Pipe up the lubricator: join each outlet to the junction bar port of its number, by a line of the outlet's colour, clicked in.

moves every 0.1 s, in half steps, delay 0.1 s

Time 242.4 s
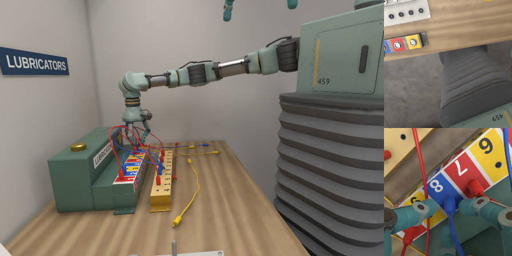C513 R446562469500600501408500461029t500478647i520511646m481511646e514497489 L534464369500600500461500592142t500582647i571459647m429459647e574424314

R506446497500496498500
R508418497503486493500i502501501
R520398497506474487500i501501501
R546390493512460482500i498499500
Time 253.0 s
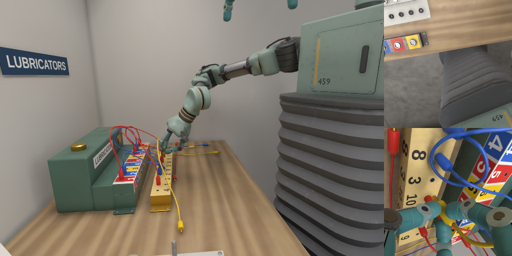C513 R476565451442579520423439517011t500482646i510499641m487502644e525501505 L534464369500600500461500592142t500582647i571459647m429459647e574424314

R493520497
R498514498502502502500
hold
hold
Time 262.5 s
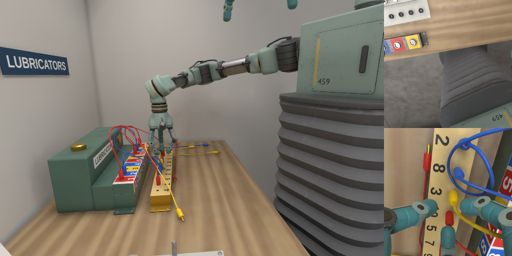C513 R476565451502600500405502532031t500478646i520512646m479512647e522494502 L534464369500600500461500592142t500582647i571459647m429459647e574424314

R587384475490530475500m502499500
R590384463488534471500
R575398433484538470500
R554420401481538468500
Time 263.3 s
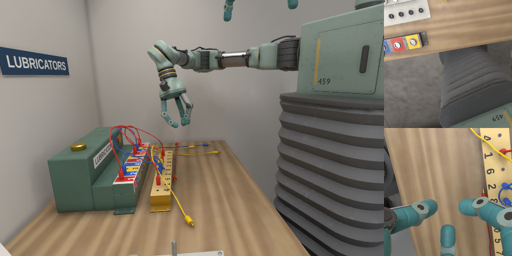C513 R495535428527593476430536562028t500478646i519511646m481511647e519482499 L534464369500600500461500592142t500582647i571459647m429459647e574424314

R473562372473540478500
R480588390473538480500
R487612413473538484500
R497630436474534486500
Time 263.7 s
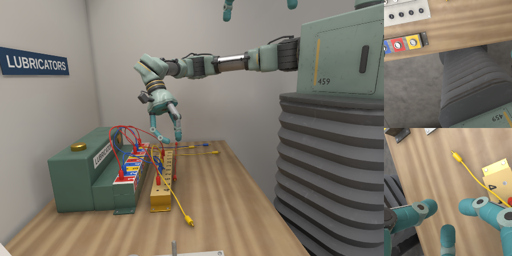C513 R489544405532584456452555568028t500478646i519511646m481511647e512491487 L534464369500600500461500592142t500582647i571459647m429459647e574424314

R502632457476530489500
R506624475481524493500
R506602487485518496500
R509580491490512497500
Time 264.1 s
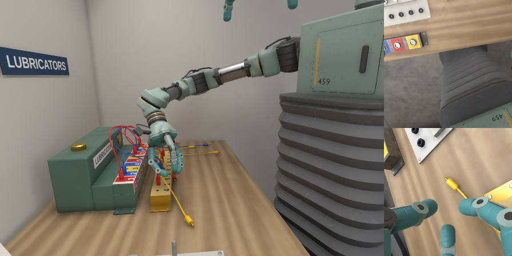C513 R488565395529574439469567567028t500478646i519511646m481511647e514507485 L534464369500600500461500592142t500582647i571459647m429459647e574424314

R507552493
R505526495
hold
hold
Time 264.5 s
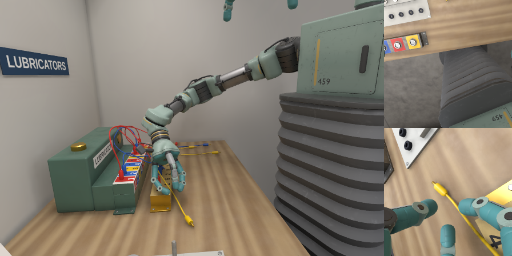C513 R489576394527571434473571565028t500478646i519511646m481511647e516514484 L534464369500600500461500592142t500582647i571459647m429459647e574424314

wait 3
R502498502
hold
hold
R504498499
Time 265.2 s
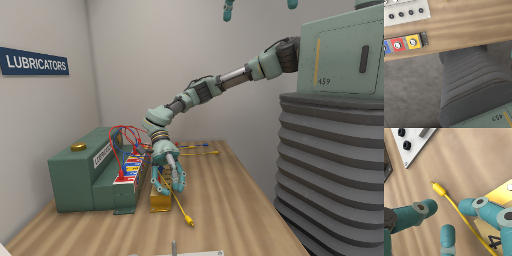C513 R489576394527571435473571565028t500478646i519511646m481511647e517514484 L534464369500600500461500592142t500582647i571459647m429459647e574424314

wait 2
R512502486t500503500i497499500m502499500
R520508473496498499500t500507497i491495496m510494495
R534516455493496497500t500502500i498499500m502499500
R539522446491492495500t500508497i490494495m511494495
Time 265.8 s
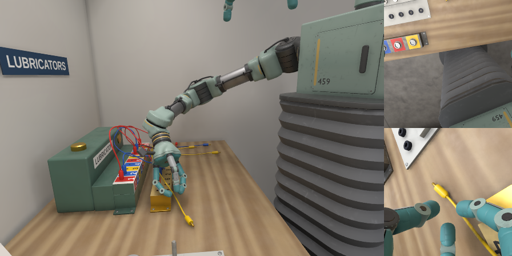C513 R491578390528569434473572564017t500483645i514508645m487508644e517516482 L534464369500600500461500592142t500582647i571459647m429459647e574424314

R542528441489492495500t500498502i503501502m496502502
R539534446489492495500i503502502m496502502
R530538459
R522538473
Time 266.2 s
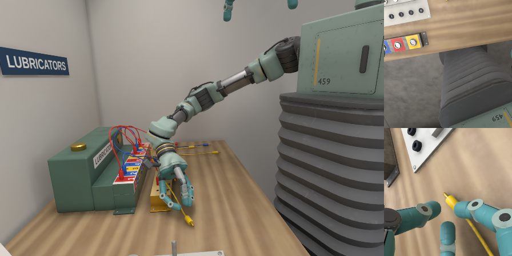C513 R497584381533565431472576558021t500481647i516509646m484509646e517523476 L534464369500600500461500592142t500582647i571459647m429459647e574424314

R514532484
R509526493
R505514495
hold
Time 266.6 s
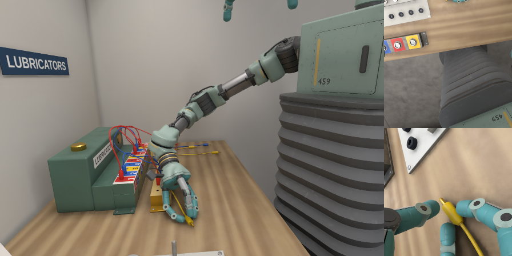C513 R498589379533564431472577558022t500481647i516509646m483509647e518526474 L534464369500600500461500592142t500582647i571459647m429459647e574424314

R504502499
Rm500502500
Ri501502501
Rt500502500i491496501m510496501
Ri483491492m517492493
R504500499m515493493
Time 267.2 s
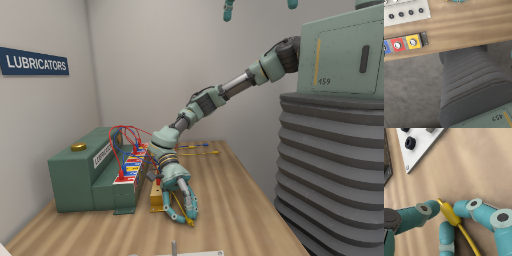C513 R498589379533564431472577558016t500482647i513506647m486506647e518526473 L534464369500600500461500592142t500582647i571459647m429459647e574424314

Ri487497492m512498493
Ri488501495m511501495
Ri490503496m512501495
Rm513498494
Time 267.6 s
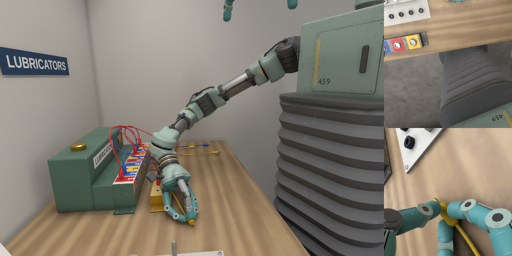C513 R498589379533564431472576558012t500483647i511502644m486505646e518526473 L534464369500600500461500592142t500582647i571459647m429459647e574424314

hold
hold
hold
Ri482493488m518492489
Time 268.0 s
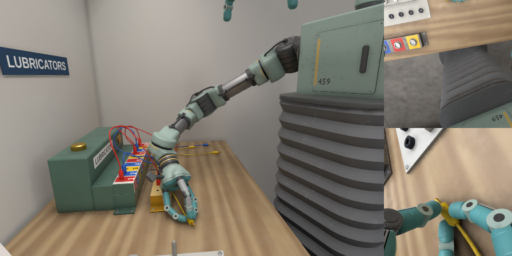C513 R498589379533564431472576558013t500483647i511503645m487505646e518526473 L534464369500600500461500592142t500582647i571459647m429459647e574424314

Ri481492487m519491488
Ri482494489m519492489
Ri484499492m519495490
Rt500501499i484501493
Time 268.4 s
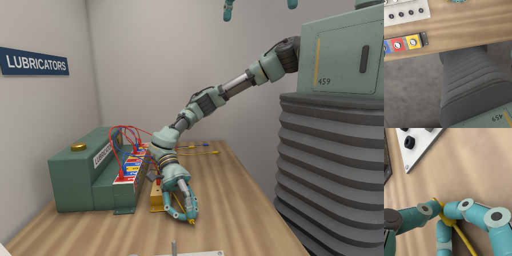C513 R498589379533564431472576558012t500482647i510498642m487502645e518526473 L534464369500600500461500592142t500582647i571459647m429459647e574424314

Rt500502499
Rt500503498m519495489
hold
hold
R502490500
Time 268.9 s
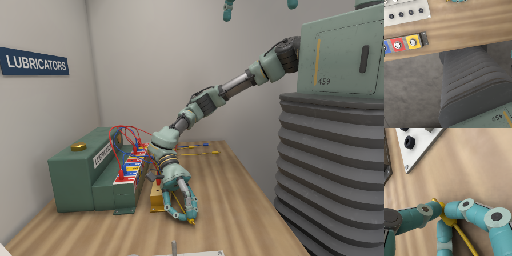C513 R498589379533564431472576558011t500483646i510499642m487503645e518526473 L534464369500600500461500592142t500582647i571459647m429459647e574424314

R504480499
R502464500
R504452499
R502444498
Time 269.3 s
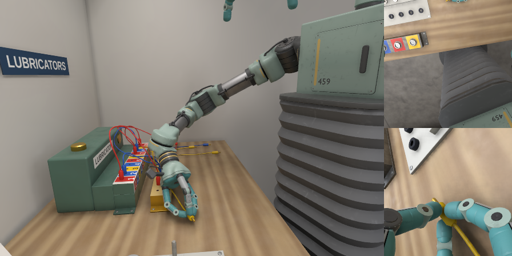C513 R498585379533565431472576558011t500484646i510499642m487503645e517524475 L534464369500600500461500592142t500582647i571459647m429459647e574424314

R504446497
R502460500
R504478499
hold
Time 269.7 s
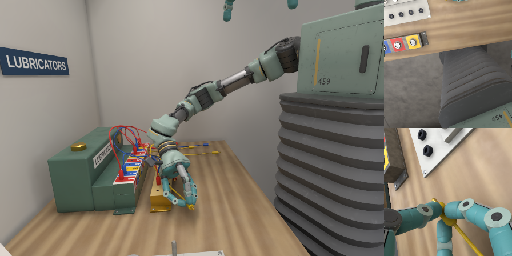C513 R498578379533565431472576558011t500484646i510499642m487503645e516520476 L534464369500600500461500592142t500582647i571459647m429459647e574424314

hold
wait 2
R495474505e492482499
R488452512502498502500
R476424518513490508500
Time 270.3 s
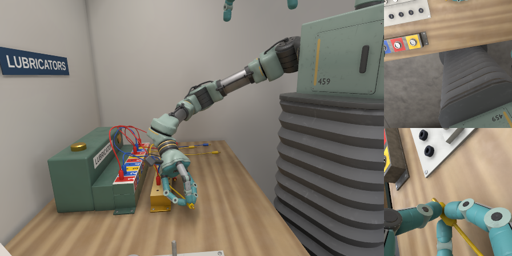C513 R498578379533564431472576558011t500484646i510499642m487503645e516520477 L534464369500600500461500592142t500582647i571459647m429459647e574424314

R475414522526482514500
R471402520538472523500
R471400520542468528500
R469400521543462532500
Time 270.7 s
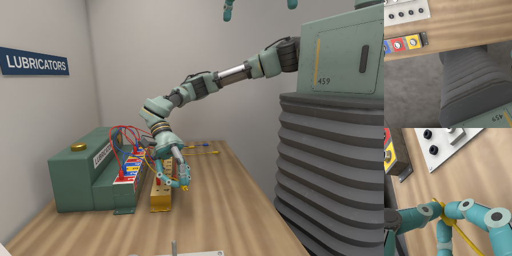C513 R493563384534576445460565565011t500484646i510499642m487503645e509503474 L534464369500600500461500592142t500582647i571459647m429459647e574424314

R469402523541462534500
R467406525537458535500
R464408529533456536500
R458412534529454534500
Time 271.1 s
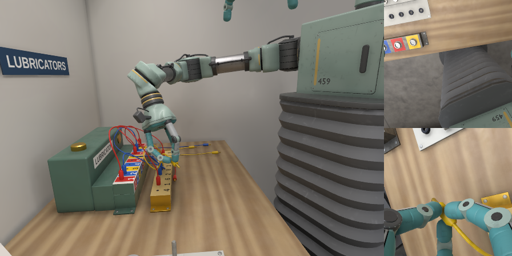C513 R488549388528591469438542566011t500484646i510499642m487503645e505489468 L534464369500600500461500592142t500582647i571459647m429459647e574424314

R453416539527452534500
R448422544523450535500
R442430549519448536500
R435442556515448536500
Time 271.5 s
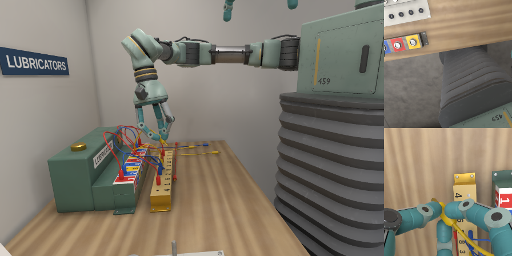C513 R478534396512599493413514547011t500484646i510499642m487503645e504474463 L534464369500600500461500592142t500582647i571459647m429459647e573424314

R430452561511448537500
R427466565509448537500
R425480565506448540500
R427502567504450542500
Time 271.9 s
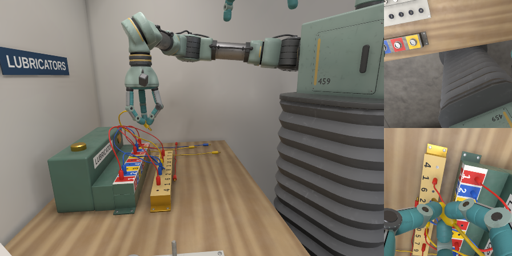C513 R465526407492600501402492519011t500484646i510499642m487503645e506473469 L534464369500600500461500592142t500582647i571459647m429459647e573424314

R432522562500452544500
R443546555499454547500
R456566545495456549500
R472582532491460550500
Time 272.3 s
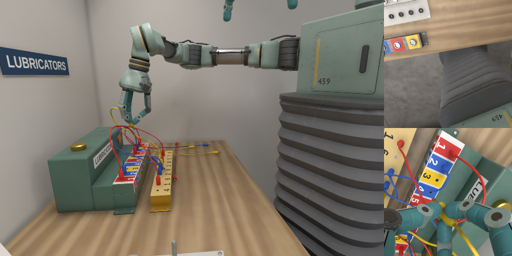C513 R453531418467594496406467491011t500484646i510499642m487503645e509484482 L534464369500600500461500592142t500582647i571459647m429459647e574424314

R485588522489464548500
R497584510488470542500
R503578506487474538500
R506568501488480530500
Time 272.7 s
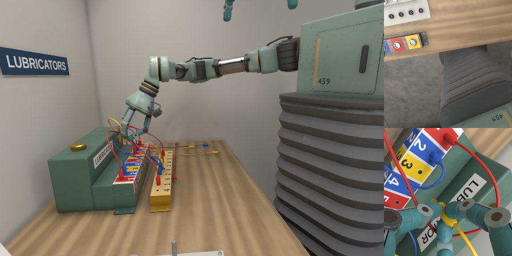C513 R450544421448584484419445477011t500484646i510499642m487503645e515495492 L534464369500600500461500592142t500582647i571459647m429459647e574424314

R506562501491484523500
R506548499494490515500
R504534497
R504518497
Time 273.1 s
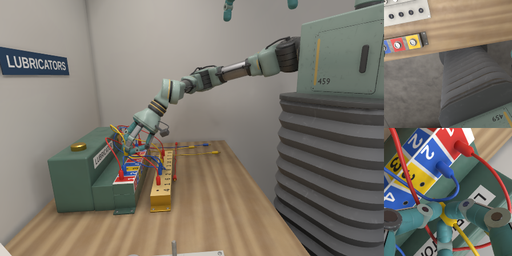C513 R450556421438573473432432472011t500484646i510499642m487503645e521504498 L534464369500600500461500592142t500582647i571459647m429459647e574424314

hold
hold
hold
R501488510
R501480518
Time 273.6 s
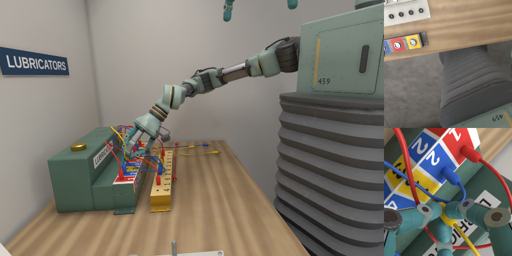C513 R450558421437573473432432472011t500484646i510499642m487503645e521505498 L534464369500600500461500592142t500582647i571459647m429459647e574424314

R500480528
R502490528
R501504520
R501512510
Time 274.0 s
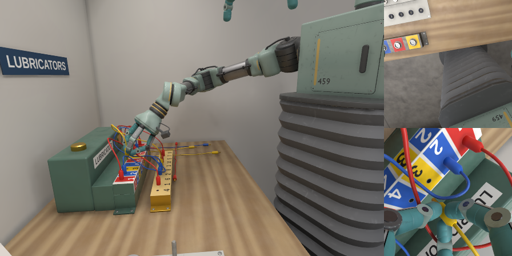C513 R450556425437573473432432472011t500484646i510499642m487503645e523503501 L534464369500600500461500592142t500582647i571459647m429459647e574424314

R502512500
R505508491
hold
hold
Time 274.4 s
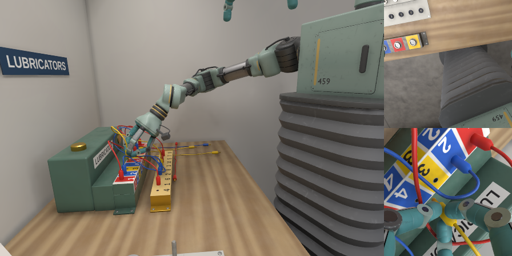C513 R450558426437573473432432472011t500484646i510499642m487503645e523504501 L534464369500600500461500592142t500582647i571459647m429459647e574424314

R504496497
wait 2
R505502491
R508506483
R511512476
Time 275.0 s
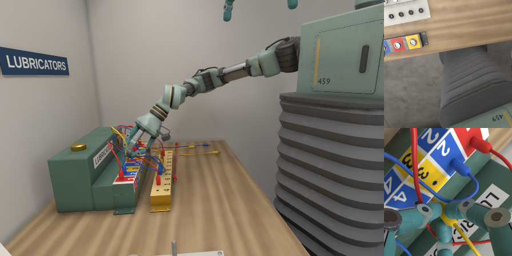C513 R450559425437573473432432472011t500484646i510499642m487503645e523504500 L534464369500600500461500592142t500582647i571459647m429459647e574424314

R510512474498500498500
R505512481
R501510490
R497508496
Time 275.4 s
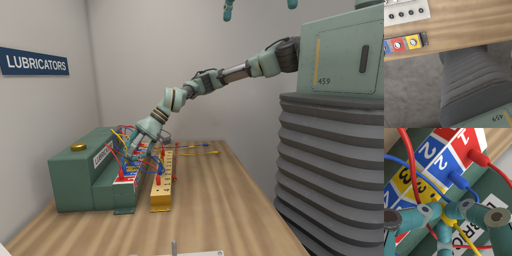C513 R451561421438573473432432473011t500484646i510499642m487503645e522506498 L534464369500600500461500592142t500582647i571459647m429459647e574424314

R498506500
R498506500
R502504500
hold
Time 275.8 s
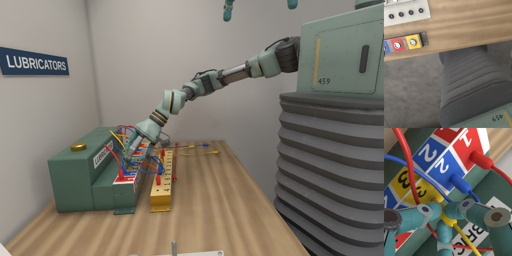C513 R450563421438573472432432473011t500484646i510499642m487503645e522507497 L534464369500600500461500592142t500582647i571459647m429459647e574424314

hold
R504498499
hold
hold
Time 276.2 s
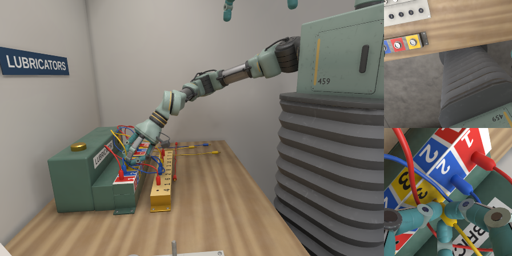C513 R450563421438573472432432473010t500484645i510499642m487503645e522507497 L534464369500600500461500592142t500582647i571459647m429459647e574424314

R504502499
R504504499
R504508499
R504510499
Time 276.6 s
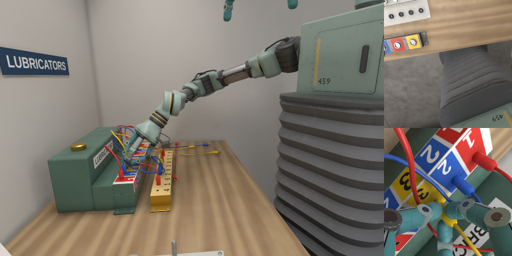C513 R450564421438573472432432473010t500484645i510499642m487503645e522508497 L534464369500600500461500592142t500582647i571459647m429459647e574424314

R504512499
R504512501t500498502
Rt500496503
Rt500496504
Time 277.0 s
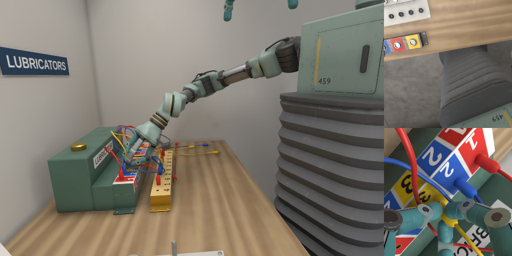C513 R450565421437573472432432473011t500483646i510499643m487504645e522508497 L534464369500600500461500592142t500582647i571459647m429459647e573424314

Rt500498501
Rt500501499
Rt500502498
hold
hold
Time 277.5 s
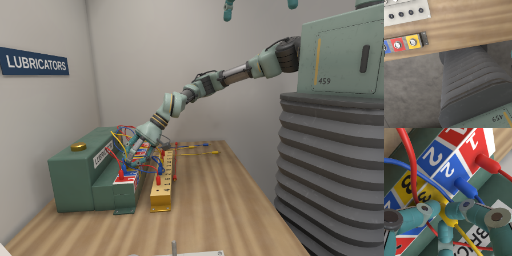C513 R450565421437573472432431473012t500482647i510499643m487504645e522508497 L534464369500600500461500592142t500582647i571459647m429459647e573424314

R502500500505500493500t500498499i510510504m495507501
R502496498508500487500t500498500i511511505m495508501
R497494496513500476500t500498500i511512505m494507501
R497488496516500467500i508510503m497503501
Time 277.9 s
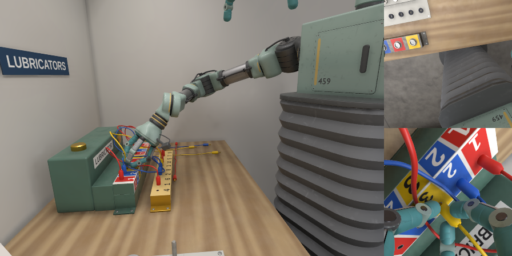C513 R450566422440575473430434472019t500481646i515506645m485509646e521508496 L534464369500600500461500592142t500582647i571459647m429459647e573424314

R497488494522500456500m499500500
R497486494525500450500i503505501m501498500
R495482493526500446500
R493480495528500443500i501502501m501499500
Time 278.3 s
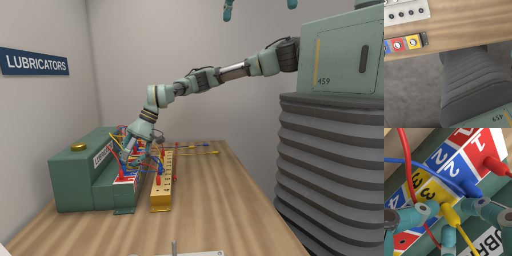C513 R449565422458589482417455466028t500480647i521513647m482511647e515503489 L534464369500600500461500592142t500582647i571459647m429459647e574424314

R491476493528500441500i500501500
R489476494526500444500i499501500
R493478493519500461500
R497486496511500478500i499503500
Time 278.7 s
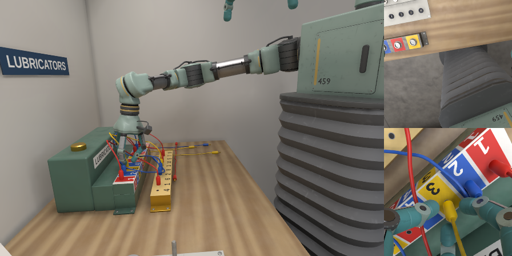C513 R449563421491600496408490462026t500480647i520510647m482510647e507497470 L534464369500600500461500592142t500582647i571459647m429459647e574424314

Ri499503500
hold
Ri499503501
hold
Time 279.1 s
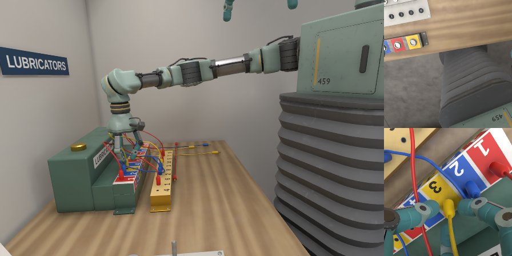C513 R448561421501600500408501461024t500480647i518510647m483510647e505495463 L534464369500600500461500592142t500582647i571459647m429459647e574424314

hold
R501494496t500504500i496499500m504498500
R499494496t500505500i495497500
Rt500505500i495497500m504498500
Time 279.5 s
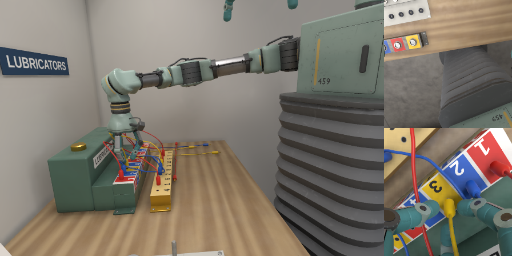C513 R448561421501600500408501461020t500482647i516509647m484509647e505495462 L534464369500600500461500592142t500582647i571459647m429459647e574424314

R502494500t500505500i495497500m504497500
Rt500505500i494498500m504497500
Rt500505500i494498500m505497500
Rt500505500i494498499m505498500
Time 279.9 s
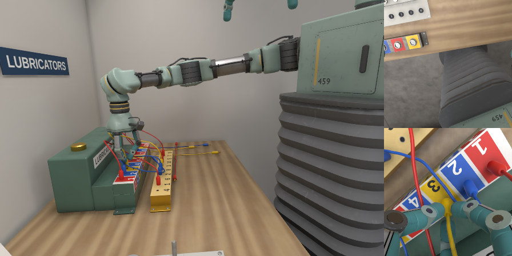C513 R448561421501600500408501461009t500488647i511505647m488507647e505495462 L534464369500600500461500592142t500582647i571459647m429459647e574424314

Rt500503500i498500499m505498500
R504500501t500502499i496499498m502499499
R507502503t500507497i489495495m509495495
R507510503
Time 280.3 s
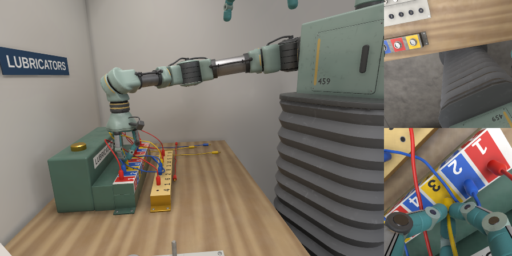C513 R448561421501600500408501462004t500491647i509505647m491505647e505495462 L534464369500600500461500592142t500582647i571459647m429459647e574424314

R507516503i490495495
R504526501t500506497
R504532501500500500500
R504536501
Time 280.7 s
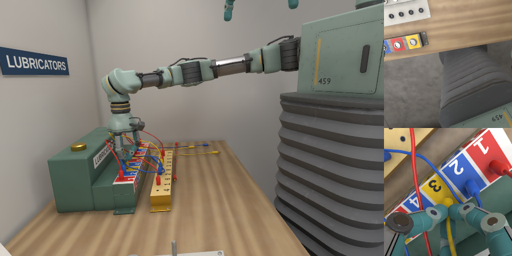C513 R448561421500600500408500462002t500491647i508504647m491505647e505496463 L534464369500600500461500592142t500582647i571459647m429459647e573424314

R504534501
R505534503
R505530503
R505520503
